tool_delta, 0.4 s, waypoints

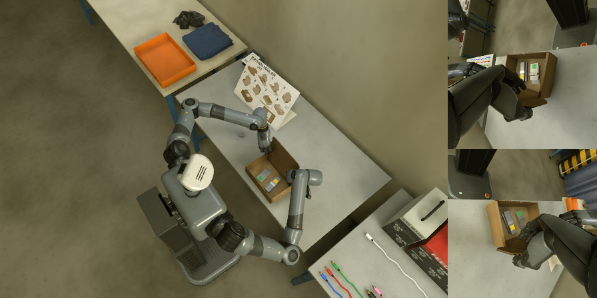R 333 1462 581, 35 91 22, -89 25 38, 38, tips 15 18 124, 26 72 125, 6 73 124, -15 76 121. L 189 1460 798, 34 92 22, 1 -24 97, 44, tips 16 -15 124, 26 -75 125, 6 -76 125, -15 -74 121. Base. Camera 2438, -3 88 47, 100 3 0

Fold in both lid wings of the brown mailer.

R503515488500500549487t502508499i500495499m500496500r500498500 L505484487500500452470t502479497i499511498m500507498r500503499 B500500501
